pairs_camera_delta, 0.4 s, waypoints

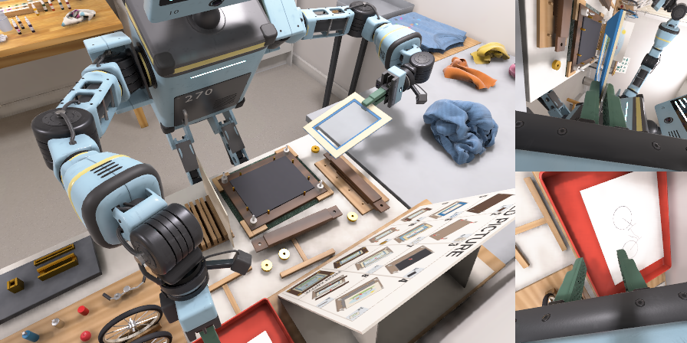R -77 266 497, 20 86 47, 38 37 -85, 44. L 323 -198 897, -82 56 -12, -24 -52 -82, 7. Base. Camera 706, -1 -66 -75

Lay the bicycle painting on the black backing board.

R: position x=-13 y=-90 z=+32 rotation rx=+7.7 ry=+17.0 rz=+16.9 grip=-19 | L: position x=-1 y=-1 z=+0 rotation rx=-0.1 ry=-0.1 rz=+0.0 | base forward=+0 left=+0 turn_left=+0.0
